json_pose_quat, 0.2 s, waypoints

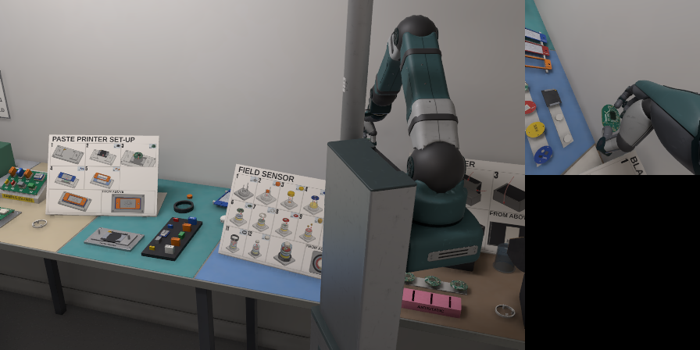R 206 639 1127, 11 1 -99, 10 100 2, 26, tips 16 19 107, 16 76 108, 6 44 68. Base. Camera -545 -942 1835, 21 88 -43, 97 -24 -1
{"arm": {"position": [0.206, 0.639, 1.127], "rotation": [0.054, 0.048, 0.997, 0.005], "gripper": 0.026, "thumb": [0.016, 0.019, 0.107], "index": [0.016, 0.076, 0.108], "middle": [0.006, 0.044, 0.068]}, "base": [0.000, 0.000, 0.000]}

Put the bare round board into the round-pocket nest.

{"arm": {"position": [0.205, 0.639, 1.128], "rotation": [0.056, 0.049, 0.997, 0.005], "gripper": 0.012, "thumb": [0.016, 0.022, 0.106], "index": [0.016, 0.072, 0.107], "middle": [0.006, 0.044, 0.069]}, "base": [-0.045, 0.001, -0.030]}
